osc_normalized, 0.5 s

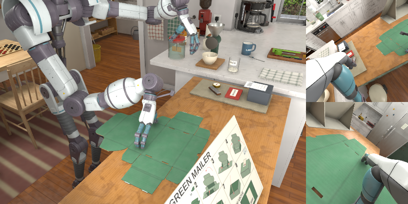R 677 -173 -3, 0 -2 -100, 16 -99 2, 119, tips 22 -45 130, 30 160 130, 6 160 131. L 632 299 291, -34 1 -94, -94 0 34, 119, tips 22 14 152, 30 -130 154, 6 -130 154. Base. Camera 1132 -930 725, -42 74 -52, 88 48 -2

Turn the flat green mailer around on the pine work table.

[-0.008, 0.372, 0.002, 0.005, -0.010, 0.268, -1.00, 0.000, 0.000, 0.000, 0.000, 0.000, 0.000, 0.000, 0.000, 0.000, 0.000, 0.000, 0.000, 0.000, 0.000, 0.000, -1.00, 0.000, 0.000, 0.000, 0.000, 0.000, 0.000, 0.000, 0.000, 0.000, 0.000, 0.000, 0.000]
